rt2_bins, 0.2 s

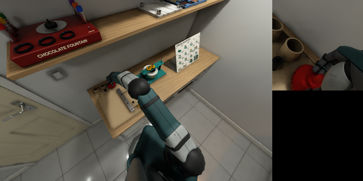R 383 661 43, 0 0 -100, 46 89 1, 38, tips 15 20 124, 24 73 125, 6 74 125. Base. Head 26 58. Camera 2 203 782, 48 23 -85, 43 -90 0

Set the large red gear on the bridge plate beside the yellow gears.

0 128 128 128 128 128 128 179 129 133 128 128 125 128 128 124 128 128 128 128 128 128
